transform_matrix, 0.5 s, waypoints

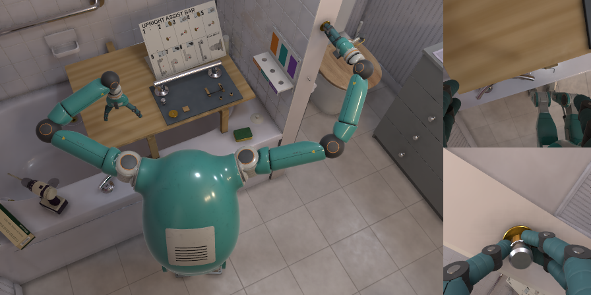R 521 -570 1327, 94 35 0, 20 -52 -83, 13, tips 0 -14 145, 12 13 146, -12 19 146. L 398 292 973, 0 0 -100, 1 -100 0, 126, tips 0 75 145, 12 -74 147, -12 -74 147. Base. Camera -623 -63 2329, 52 -5 -85, -6 -100 2
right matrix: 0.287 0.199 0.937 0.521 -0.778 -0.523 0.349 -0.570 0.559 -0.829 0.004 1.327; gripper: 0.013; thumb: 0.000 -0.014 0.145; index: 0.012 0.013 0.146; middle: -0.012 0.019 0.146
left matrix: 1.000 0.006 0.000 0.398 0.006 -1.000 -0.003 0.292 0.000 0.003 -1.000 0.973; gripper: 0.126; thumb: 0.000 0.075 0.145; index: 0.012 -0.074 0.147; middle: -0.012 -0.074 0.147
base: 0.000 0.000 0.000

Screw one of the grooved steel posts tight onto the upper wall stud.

right matrix: 0.303 -0.194 0.933 0.521 -0.786 0.503 0.359 -0.569 -0.540 -0.842 0.000 1.326; gripper: 0.000; thumb: 0.000 0.004 0.137; index: 0.012 0.000 0.141; middle: -0.012 0.004 0.141
left matrix: 1.000 0.006 0.000 0.398 0.006 -1.000 -0.004 0.292 0.000 0.004 -1.000 0.973
